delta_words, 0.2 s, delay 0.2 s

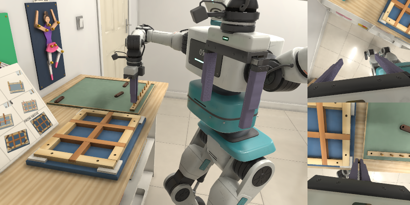R -76 444 1009, 0 100 1, 28 -1 96, 7. L 163 224 479, 0 100 0, -38 0 92, 128. Base. Camera 537, 1 41 91, 100 -3 0

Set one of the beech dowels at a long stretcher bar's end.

R right 13 down 1 near 81 tipaway 0 close 7 L right 0 tipaway 0 B500500500
